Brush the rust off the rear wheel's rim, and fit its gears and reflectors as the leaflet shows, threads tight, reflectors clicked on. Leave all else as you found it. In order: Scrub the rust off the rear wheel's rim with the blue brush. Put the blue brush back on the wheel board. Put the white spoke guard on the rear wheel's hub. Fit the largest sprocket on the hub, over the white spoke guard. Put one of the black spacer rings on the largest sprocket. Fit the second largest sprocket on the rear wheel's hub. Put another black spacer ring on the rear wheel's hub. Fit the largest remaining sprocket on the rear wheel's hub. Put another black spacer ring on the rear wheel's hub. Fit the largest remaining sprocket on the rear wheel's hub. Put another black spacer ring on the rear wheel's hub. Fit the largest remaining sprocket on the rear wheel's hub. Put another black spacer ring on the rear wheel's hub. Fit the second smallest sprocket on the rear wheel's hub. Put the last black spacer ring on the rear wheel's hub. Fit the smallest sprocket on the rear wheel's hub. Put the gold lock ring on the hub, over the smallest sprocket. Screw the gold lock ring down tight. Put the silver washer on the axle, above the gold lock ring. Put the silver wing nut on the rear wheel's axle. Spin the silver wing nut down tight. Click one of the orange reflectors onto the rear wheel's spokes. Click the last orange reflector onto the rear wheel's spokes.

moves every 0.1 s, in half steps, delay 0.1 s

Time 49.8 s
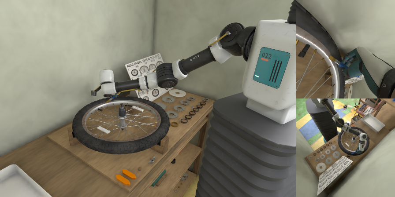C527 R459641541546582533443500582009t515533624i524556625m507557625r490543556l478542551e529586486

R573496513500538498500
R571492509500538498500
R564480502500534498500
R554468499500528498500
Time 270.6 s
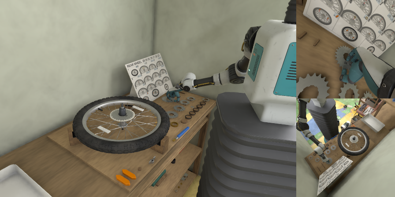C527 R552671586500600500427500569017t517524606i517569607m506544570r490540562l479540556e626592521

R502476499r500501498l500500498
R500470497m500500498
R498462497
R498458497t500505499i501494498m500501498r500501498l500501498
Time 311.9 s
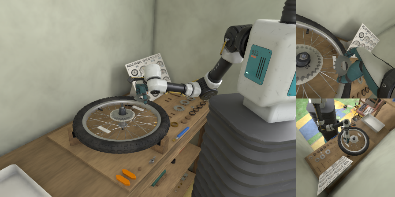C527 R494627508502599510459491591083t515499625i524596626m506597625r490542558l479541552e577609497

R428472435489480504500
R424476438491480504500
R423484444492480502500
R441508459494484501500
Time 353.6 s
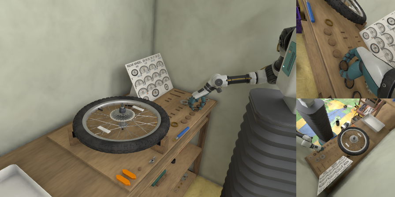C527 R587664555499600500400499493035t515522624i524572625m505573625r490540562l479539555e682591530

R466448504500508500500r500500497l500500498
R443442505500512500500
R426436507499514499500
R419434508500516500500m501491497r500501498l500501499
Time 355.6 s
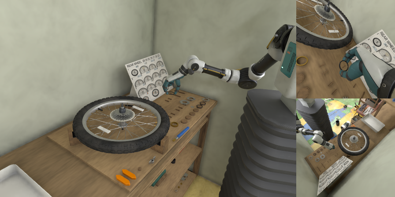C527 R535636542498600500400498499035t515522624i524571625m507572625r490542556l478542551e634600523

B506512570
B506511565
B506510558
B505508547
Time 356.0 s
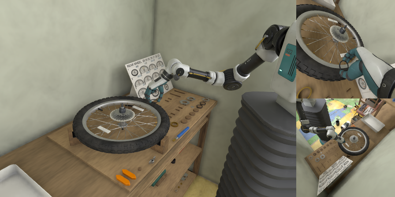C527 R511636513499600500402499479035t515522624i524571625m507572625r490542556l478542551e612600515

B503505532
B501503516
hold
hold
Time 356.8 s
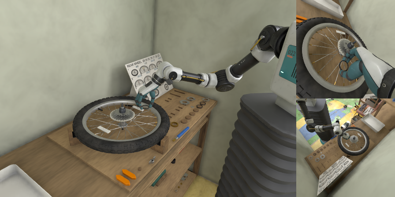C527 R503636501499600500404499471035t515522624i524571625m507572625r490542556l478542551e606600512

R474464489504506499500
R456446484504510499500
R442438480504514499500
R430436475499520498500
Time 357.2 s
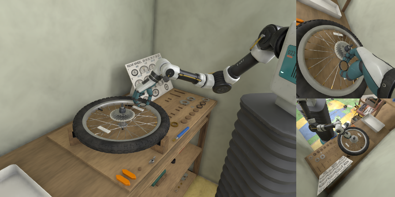C527 R496629499499600501403500477035t515522624i524571625m507572625r490542556l478542551e594601503

R422448471498522499500
R416472471498520501500
R421500473499514502500
R444524481
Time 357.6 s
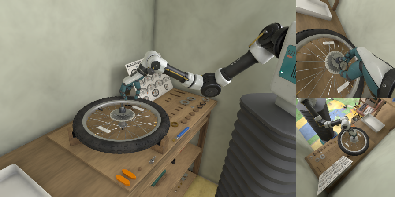C527 R479621493501600499400500491035t515522624i524571625m507572625r490542556l478542551e577597487

R474538491
R493542498503502503500
R502536501
R504520499501500502500
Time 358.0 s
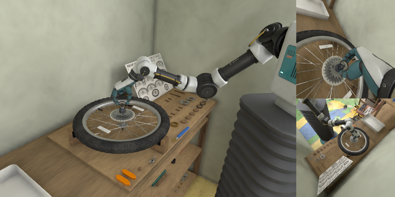C527 R473629492499600500400500493035t515522624i524571625m507572625r490542556l478542551e575597484

hold
hold
Rt502518496r500501500
hold
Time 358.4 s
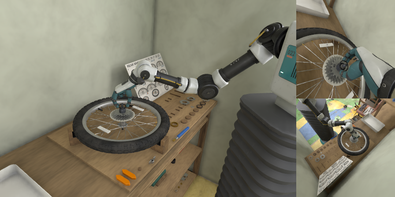C527 R473631492499600500400499493035t515522624i524571625m507572625r490542556l478542551e576598483

hold
hold
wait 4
R503494497
hold
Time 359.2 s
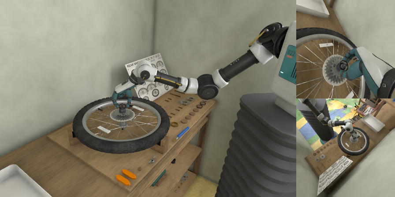C527 R474631492499600500400499493035t515522624i524571625m507572625r490543556l478542551e576598484

hold
hold
R503504497509500503500
R505512496515498508500
R505514494512498507500
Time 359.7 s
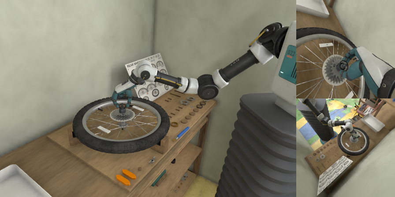C527 R474632491498600504400498492035t515522624i524571625m507572625r490543556l478542551e577599482

R501512498507500504500
R502512499
R502512499
R502510499
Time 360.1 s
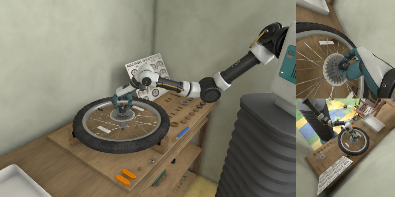C527 R474635492495600509400496492035t515522624i524571625m507572625r490543556l478542551e578600481

R503510497
R504506499
hold
hold
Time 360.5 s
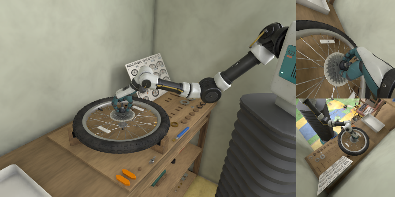C527 R474638492495599509400496492035t515522624i524572625m507573625r490543556l478542551e579601480

hold
Rt501509498i499496499m500495499
Rt500499500i500499500m500499500
Rt500498500i500502500m500502500
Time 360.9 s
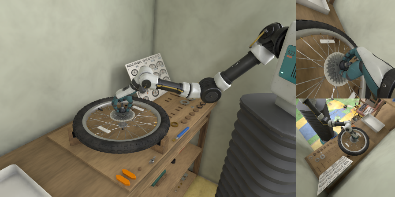C527 R474637492495600509400496492037t515521624i524572625m507573625r490543556l478542551e579601480

Rt500496500i500504500m500504500
Rt500492500i500508500m500507500r500499502l500499501
Rt500492500m500507500r500497503l501497503
R501496498t500492500i500504500m500503500r500498506l500499504
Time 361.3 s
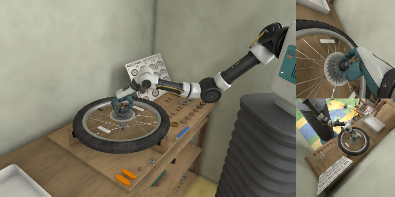C527 R474638492495600509400496492050t515515624i524579625m507580625r490542558l478541552e579601480

Rr500499504l500499503
R501486498t500498500l501500506
R501470498t500502500r500500502
R502452499t500503500r500500502
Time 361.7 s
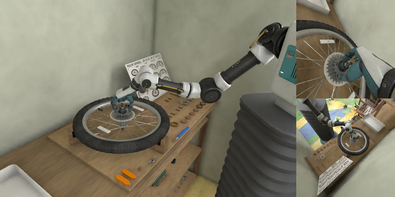C527 R474635492495600509400496492055t515511624i524580625m507581625r490540562l479539558e578600481

R502438499r500500502
R504438499r500500502
R503450497r500500502
R501466498r500500502
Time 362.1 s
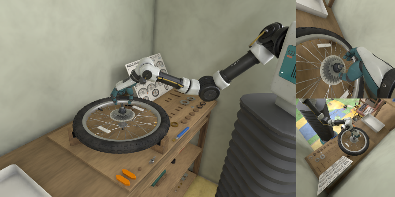C527 R474624492495599509400495492052t515513624i524580625m507581625r490540565l479540559e577599482

hold
hold
hold
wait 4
R503490497t500488500i500512500m500512500
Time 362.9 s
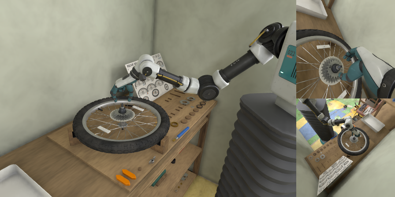C527 R474623492495600509400496492052t515513624i524580625m507581625r490540566l479540559e576598482

R503486497t500484500i500516500m500516500
R502488499
R502494499
hold
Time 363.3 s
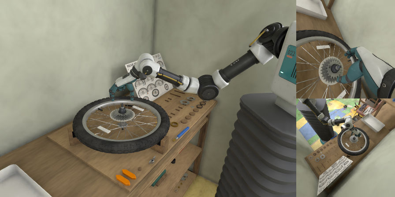C527 R474621492495600509400496492084t515497624i524596625m507596625r490540566l479540559e576598482

hold
B500500499
B500500489
B500500472
B500500459
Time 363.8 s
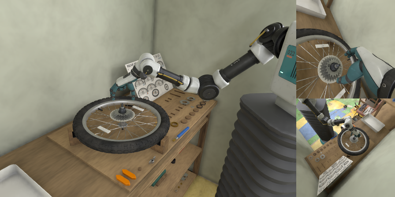C527 R476621498495600509400496496084t515497624i524596625m507596625r490540566l479540559e578598484

B500500456
B500500465
B500500483
hold
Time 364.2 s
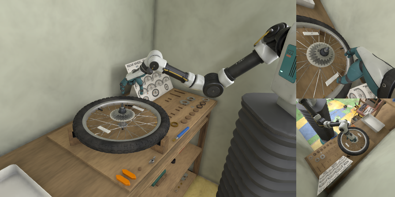C527 R485621513496600509400496506084t515497624i524596625m507596625r490540566l479540559e585598490

hold
hold
hold
hold
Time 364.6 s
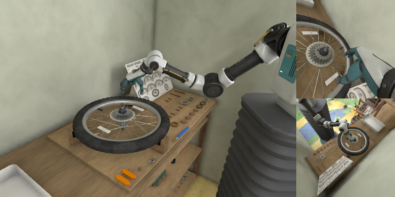C527 R485621513496600509400496505084t515497624i524596625m507596625r490540566l479540559e585598490

R516506510499498498500
R530518522500496496500
R546532538500492496500
R558540551499490494500
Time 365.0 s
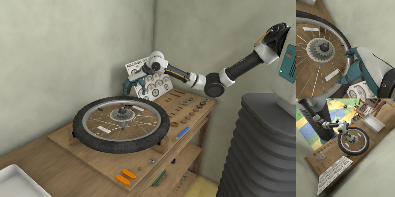C527 R490625518498600509400498502084t515497624i524596625m507596625r490540566l479540559e590599495

R568544559499488494500
R574540561498484496500
R577536559497480499500
R580532556498478501500
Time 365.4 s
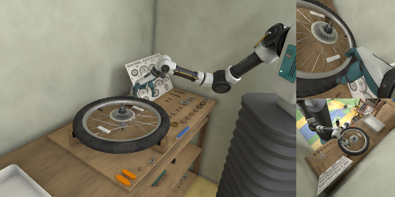C527 R505635531500600508400501491084t515497624i524596625m507596625r490540566l479540559e605599511

R586530553496474502500
R589524552494472501500
R590520549492474501500
R592520548490476502500
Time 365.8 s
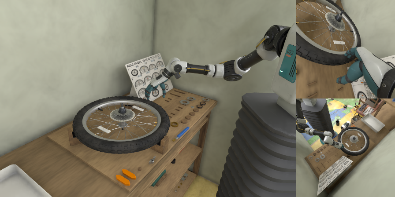C527 R524641542498600505404500472084t515497624i524596625m507596625r490540566l479540559e625586531

R587520553491482500500
R583520561495486498500
R575520569497492497500
R571520573499496498500
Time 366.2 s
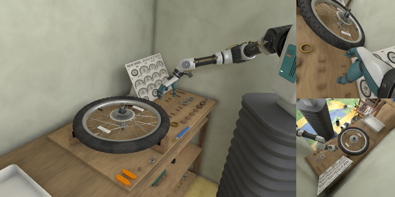C527 R541646555498600500408499462084t515497624i524596625m507596625r490540566l479540559e633566542

R569522574501498497500
R571522573
R574526567
R576528562
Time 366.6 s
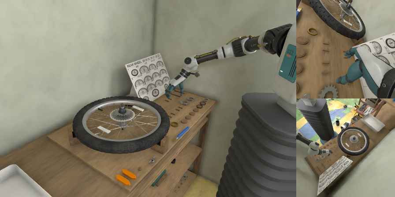C527 R556652571499600501408500461084t515497624i524596625m507596625r490540566l479540559e633561544

R578532550500498500500
R575532539498496501500
R561526523498496501500
R543516512498498501500
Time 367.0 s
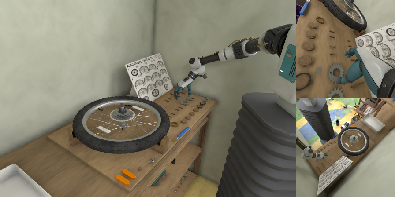C527 R571659580498600500409498459084t515497624i524596625m507596625r490540566l479540559e634566542

R521504504
R505498498
hold
hold
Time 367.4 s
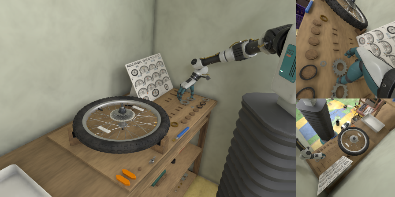C527 R573661581498600499409498459084t515497624i524596625m507596625r490540566l479540559e634567542

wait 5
R500494496
hold
hold
R500506496
R500518496
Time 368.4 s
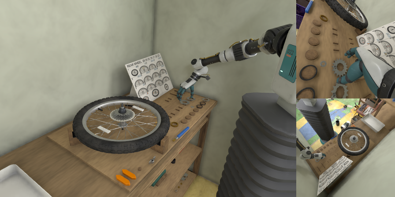C527 R573661581498600499409498459084t515497624i524596625m507596625r490540566l479540559e634568542

R499524494
R498520496
R498516496
R500514496
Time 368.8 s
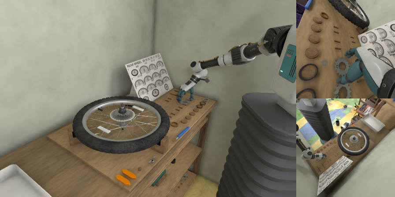C527 R573666581498600499409498459084t515497624i524596625m507596625r490540566l479540559e630574538

R501508493
hold
R500494496
Rt500507500i499493500m500494500
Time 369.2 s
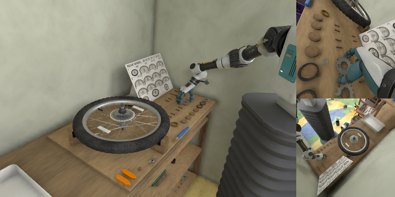C527 R573669581498600499409498459084t515497624i524596625m507596625r490540566l479540559e629576537

Rt500513500i499487500m500488500
Rt500513500i500487500m500488500
Rt500503500i500499500m500499500
Rt500506500i500499500m500500499r500500499l500500499
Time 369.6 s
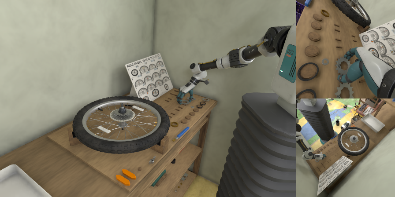C527 R573669581498600499409498459067t515505624i524587625m507587626r490540566l479540559e629576537

Rt500509500i499498500m500499499r500500497l500500497
Rm500497500
Rt501510500i499494500m500495500r500500497
R500492496m500494500r500500497l501501498
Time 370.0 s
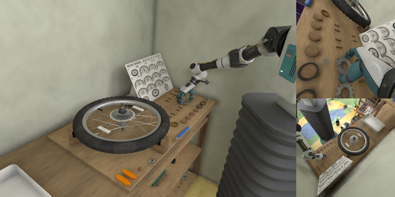C527 R573669581498600499409498459067t515506624i524588625m507589625r490540563l479540557e629576537

R500476496l501501498
R498458495i500494500r500500497l501501498
R488448492502500499500t500510500l500500498
R473448484502502499500r500501497l500500498
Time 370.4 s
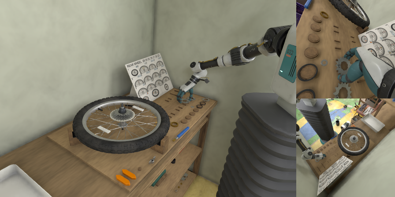C527 R572664581498600499409498459066t515506624i524587625m506588625r490540560l479541554e633569541

R448446468504502498500
R429448455503502497500r500501498l500501498
R423452441
R428460429498500501500
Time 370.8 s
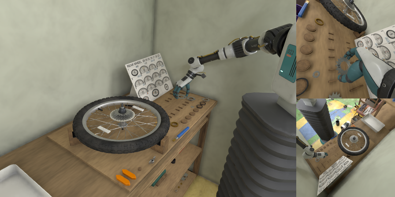C527 R561654574500600501408501460066t515506624i524587625m506588625r490541557l479541552e634560544

R434462422495498502500t501510500r499501499
R440464422494496501500
R441466417494496501500
R439466418496496500500
